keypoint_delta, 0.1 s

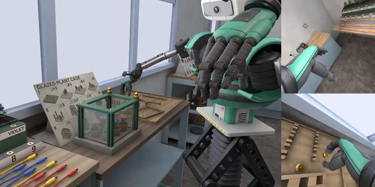R -77 474 1677, 0 100 0, -66 1 75, 35, tips 15 22 124, 24 71 125, 7 71 126, -10 40 66, -22 39 60. L 151 99 438, 0 100 -1, 82 0 58, 96, tips 15 12 123, 21 -106 124, 4 -106 125, -13 -107 122, -28 -104 102. Base. Camera 550, 1 26 96, 100 -5 0

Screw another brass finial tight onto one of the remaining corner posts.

R500511527501501499496500505t500500500i500500500m500500500r500500500l500500500 L500500500 B500500500
